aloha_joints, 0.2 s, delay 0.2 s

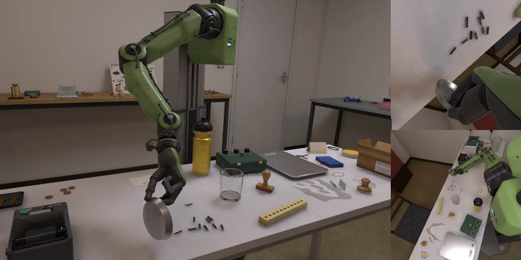R joints -32 61 79 -32 -25, 287 -693 860, 6 -95 -32, 67 27 -69, 0, tips 16 39 124, 23 53 125, 6 54 125, -10 43 56. Torso joints 796. Base. Camera 720 -1189 1196, -52 82 -24, 84 54 4
[-0.561, 1.065, 1.377, -0.550, -0.430, 0.00, 0.016, 0.039, 0.124, 0.023, 0.053, 0.125, 0.006, 0.054, 0.125, -0.010, 0.043, 0.056, 0.796, 0.000, 0.000, 0.000]

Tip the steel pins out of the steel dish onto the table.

[-0.600, 1.141, 1.218, -0.096, -0.018, 0.01, 0.017, 0.053, 0.119, 0.022, 0.047, 0.123, 0.005, 0.050, 0.123, -0.011, 0.043, 0.056, 0.796, 0.000, 0.000, 0.000]
